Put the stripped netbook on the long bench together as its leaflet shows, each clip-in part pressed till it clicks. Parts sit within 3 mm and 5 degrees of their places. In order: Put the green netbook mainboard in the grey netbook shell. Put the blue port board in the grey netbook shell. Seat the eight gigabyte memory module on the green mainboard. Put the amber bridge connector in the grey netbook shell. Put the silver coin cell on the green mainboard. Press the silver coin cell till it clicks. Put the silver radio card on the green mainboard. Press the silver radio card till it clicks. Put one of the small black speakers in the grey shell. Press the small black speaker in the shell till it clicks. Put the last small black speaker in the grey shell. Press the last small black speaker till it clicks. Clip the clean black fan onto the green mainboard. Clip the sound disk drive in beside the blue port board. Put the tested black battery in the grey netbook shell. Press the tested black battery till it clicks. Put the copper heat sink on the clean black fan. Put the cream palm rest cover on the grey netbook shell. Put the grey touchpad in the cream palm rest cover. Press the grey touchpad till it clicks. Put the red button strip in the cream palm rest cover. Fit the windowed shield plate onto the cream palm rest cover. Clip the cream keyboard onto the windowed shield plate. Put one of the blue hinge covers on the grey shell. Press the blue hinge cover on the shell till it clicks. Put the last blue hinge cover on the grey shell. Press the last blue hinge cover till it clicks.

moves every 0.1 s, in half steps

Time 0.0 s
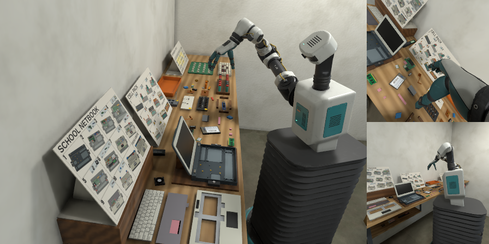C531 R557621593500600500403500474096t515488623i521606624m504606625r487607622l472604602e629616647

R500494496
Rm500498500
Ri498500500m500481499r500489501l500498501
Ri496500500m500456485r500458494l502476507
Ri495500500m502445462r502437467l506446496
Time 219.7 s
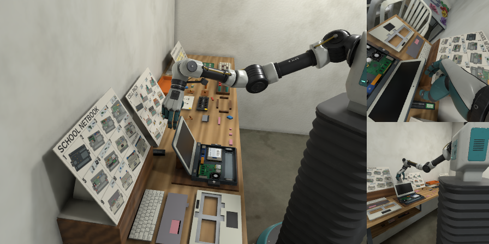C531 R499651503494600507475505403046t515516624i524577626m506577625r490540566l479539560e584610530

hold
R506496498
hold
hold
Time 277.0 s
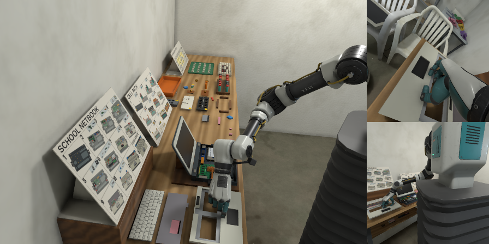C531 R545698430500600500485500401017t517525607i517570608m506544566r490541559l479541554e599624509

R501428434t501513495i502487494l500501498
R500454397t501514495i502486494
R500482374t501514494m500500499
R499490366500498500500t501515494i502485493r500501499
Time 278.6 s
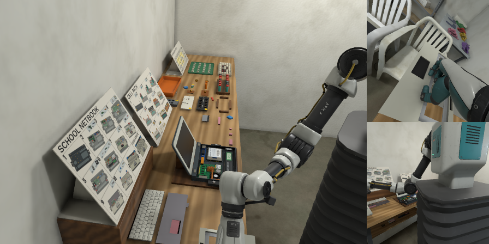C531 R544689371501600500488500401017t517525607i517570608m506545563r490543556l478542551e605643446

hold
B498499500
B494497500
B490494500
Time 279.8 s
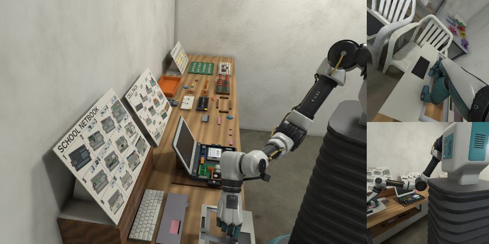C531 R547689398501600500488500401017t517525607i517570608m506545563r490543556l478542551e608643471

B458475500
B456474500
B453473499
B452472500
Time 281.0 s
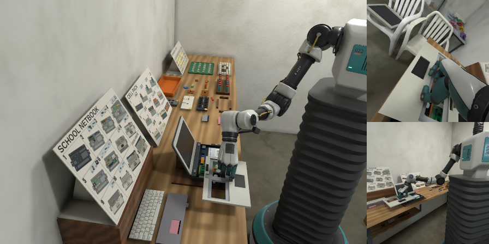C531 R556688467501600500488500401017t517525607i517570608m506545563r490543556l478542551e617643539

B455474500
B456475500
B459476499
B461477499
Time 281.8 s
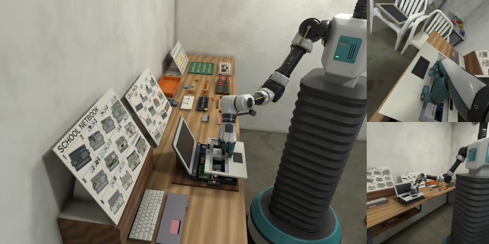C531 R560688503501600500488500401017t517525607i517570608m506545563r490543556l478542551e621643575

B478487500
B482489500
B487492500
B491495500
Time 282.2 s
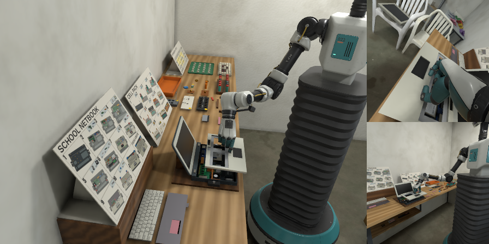C531 R561688511501600500488500401017t517525607i517570608m506545563r490543556l478542551e622643584

B495497500
hold
hold
hold
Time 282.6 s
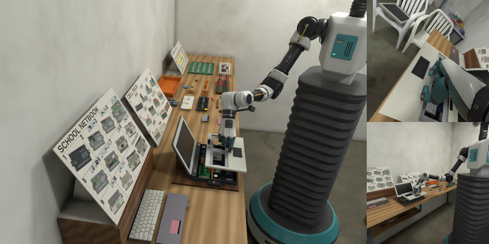C531 R561689511501600500488500401017t517525607i517570608m506545563r490543556l478542551e623643586

hold
hold
hold
hold
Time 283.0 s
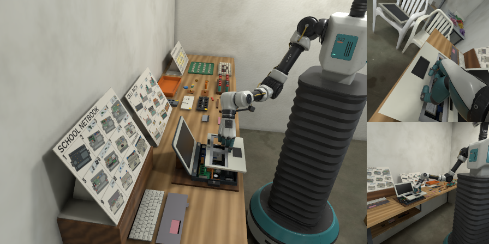C531 R561689511501600500488500401017t517525607i517570608m506545563r490543556l478542551e622643586

hold
R482498487
R465500475498502501500
R458512473
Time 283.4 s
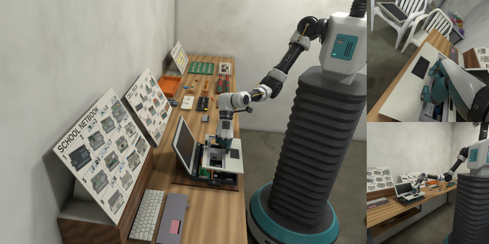C531 R558689509501600500488500401017t517525607i517570608m506545563r490543556l478542551e620641583

R470526481
R486522490
R497506497
hold
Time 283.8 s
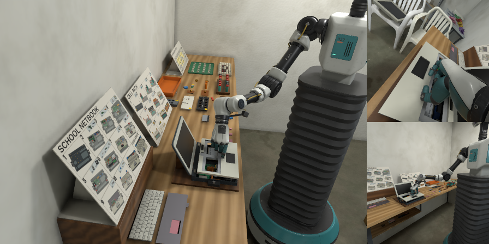C531 R554693506501600499487500401017t517525607i517570608m506545563r490543556l478542551e617638578

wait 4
R503496501
R503496501
hold
hold
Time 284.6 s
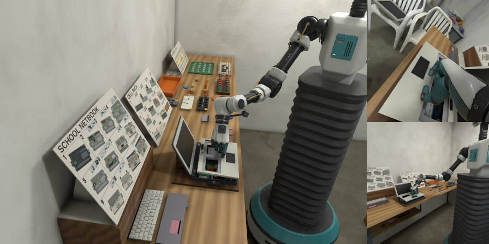C531 R554693507501600499487500401017t517525607i517570608m506545563r490543556l478542551e618638578

R499502503500500496500
R498508505498500490500
R498514505498500490500
R501514502
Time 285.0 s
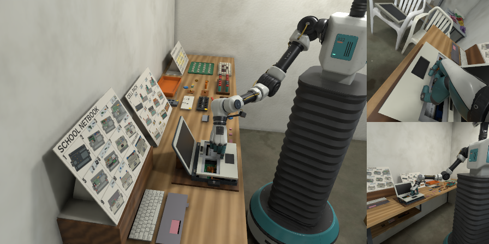C531 R553696507506600499487500401017t517525607i517570608m506545563r490543556l478542551e615636578

R503510501499500498500
hold
Rt502516493
hold
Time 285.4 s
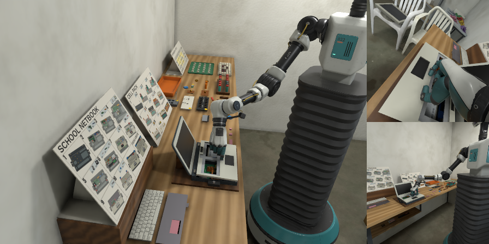C531 R553697507506600499487500401017t517525607i517570608m506545563r490543556l478542551e615636577

hold
hold
R504500500499502498500
R504504499
R504506499
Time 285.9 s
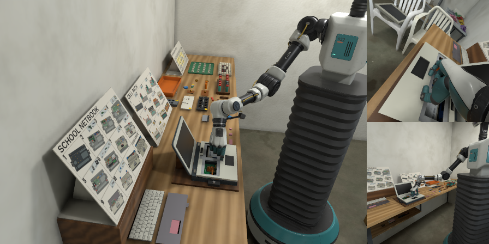C531 R553698507507600499486500401017t517525607i517570608m506545563r490543556l478542551e615635577

R504504499
R504502500
R504502500
R503496501
hold
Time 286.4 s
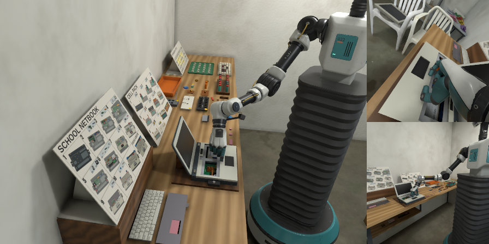C531 R553699507507600498486499401017t517525607i517570608m506545563r490543556l478542551e615635577

hold
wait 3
R504502500501500508500
R506510500504500516500
R506518500503500514500
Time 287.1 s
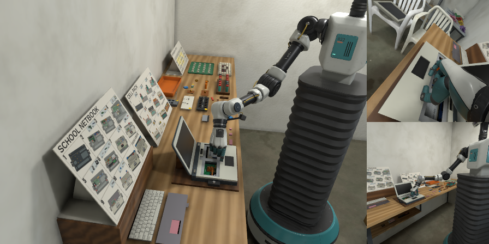C531 R553699507502600499486499401017t517525607i517570608m506545563r490543556l478542551e616636577

R507524502
R505528502
R505532502
hold
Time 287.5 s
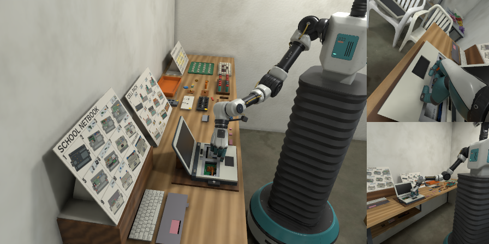C531 R553699507499600499486499401018t517524606i517570607m506545563r490543556l478542551e617636576

R505532502
hold
R505530502
R505520502
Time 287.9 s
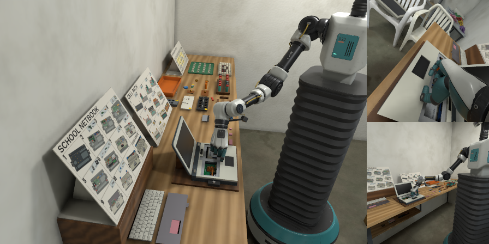C531 R553699507499600500487500401018t518524606i518569607m506545563r490543556l478542551e617636576

R505508502
R505498502
R505490502
R505490502
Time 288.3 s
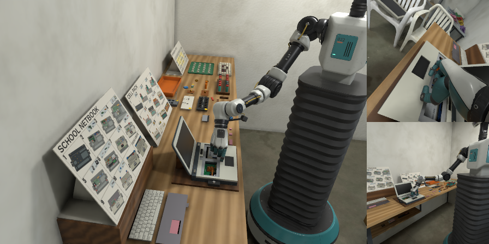C531 R553699507500600500487500401018t517524606i517570608m506545563r490543556l478542551e617637577

R504490500
hold
hold
R504494500
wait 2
Ri503484493
Rt501510497i502490496
Rt500502499i500498499
Rt499498500i499502500
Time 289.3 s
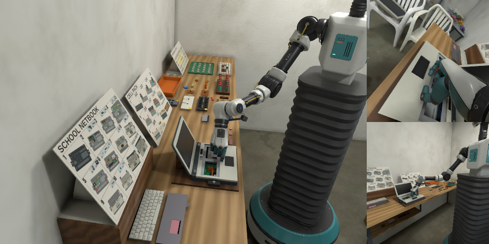C531 R553699507500600500486500401017t517525607i517570608m506545563r490543556l478542551e618638578

R504496500t499496500i499504500
hold
Rt500498500i500502500m500499504r500499502l500499501
R500492500m500499505
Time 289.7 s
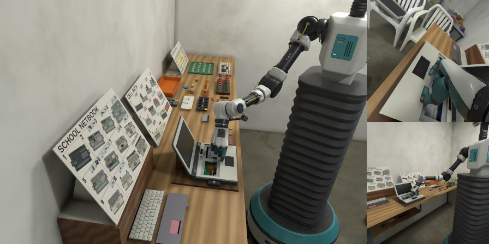C531 R553699507500600500486500401022t516521607i517574608m506544564r490543556l478541551e618638578

R503482501m500500506r500498506l501498505
R503472501m500500506r500499504l501500504
R505466502i500499499m500500505l501499503
R503468501r500500502l500500502
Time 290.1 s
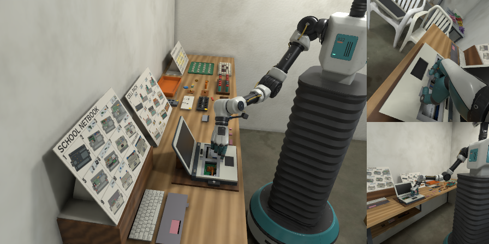C531 R553695507500600500486500401022t517521607i517573608m506544572r490541561l478540555e618638579

Rm500500502
R502490499r500500502l500500502
Rr500500502
Rr500500502l501500502
Rr500500502
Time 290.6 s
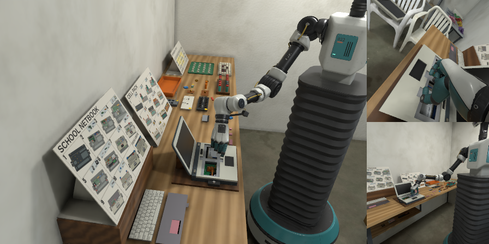C531 R553693507500600500486500401022t517521607i517573607m506544574r490541565l479539558e618638579

hold
hold
hold
R504496499
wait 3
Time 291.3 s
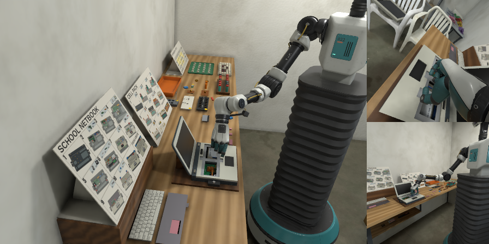C531 R553693507500600500486500401022t516521607i517573607m506544574r490541566l479540559e618638579

R501492519500508500500t499496499i499504500
R497488544500518500500
R492490582500536500500t500497500r500499500
R490492610500548500500
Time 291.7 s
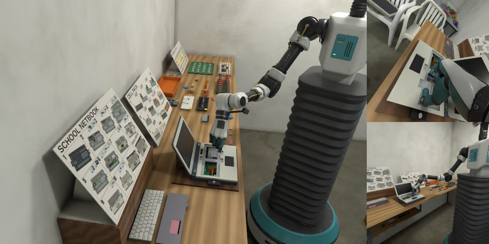C531 R552692517500600500471500404027t516518606i516577607m506544574r490540566l479540559e619641587

R489496632501558502500
R488496639501562502500
R488498641500564500500
R486496640500564500500
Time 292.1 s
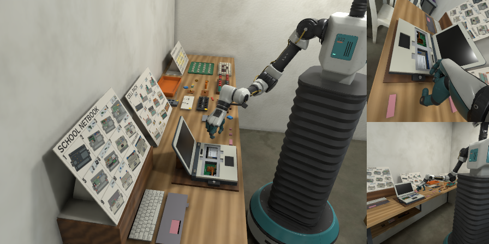C531 R550691543500600500436500423027t516518607i516577607m506544574r490540566l479540559e624645612

R487498642500564500500
R487498642500566500500
R487498642500566500500
R485496638500564500500
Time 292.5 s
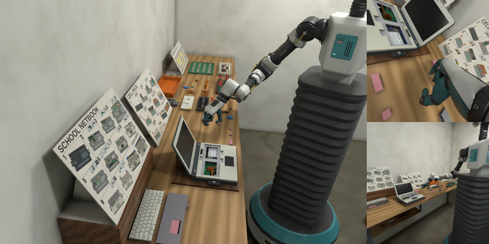C531 R547691570500600500410499456027t516518607i516577607m506544574r490540566l479540559e625638637

R486498640500564500500
R486498640502566499500
R487500637500564500500
R485502625500560500500
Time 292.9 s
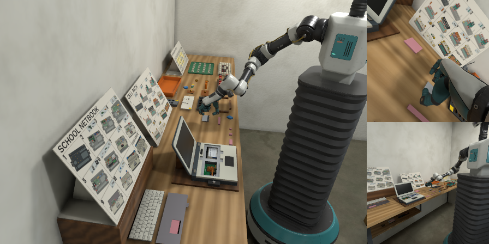C531 R544692596500600499400500496027t516518607i516577607m506544574r490540566l479540559e621622655

R488518599500546500500
R493530560502530499500
R500528528502514499500
hold
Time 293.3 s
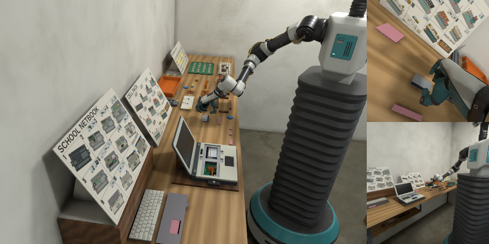C531 R543697608500600500401500514027t516518607i516577607m506544574r490540566l479540559e620618658

hold
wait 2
R499498498
R499498496
R499498496
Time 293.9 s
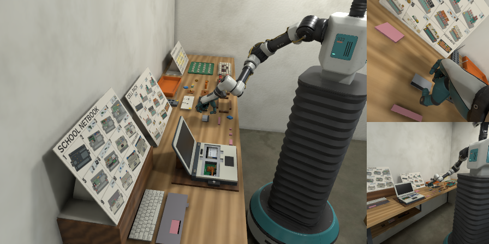C531 R542697608500600500401500514027t516518607i516577607m506544574r490540566l479540559e621618658

hold
hold
R502516499
R504536499
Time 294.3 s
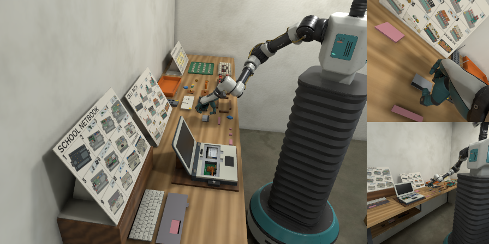C531 R542699608500600500401500514027t516518607i516577607m506544574r490540566l479540559e621619658

R505546496
R502538495
R501522497
hold
